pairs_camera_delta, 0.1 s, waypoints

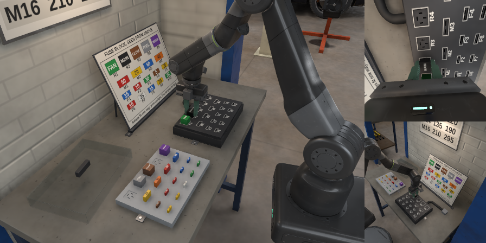R 35 -39 1115, 0 81 58, 90 26 -36, 27. Base. Camera 653, -1 -82 -58

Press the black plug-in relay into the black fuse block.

position x=+0 y=-1 z=-2 rotation rx=-0.4 ry=+0.3 rz=+0.1 grip=-27 | base forward=+0 left=+0 turn_left=+0.0
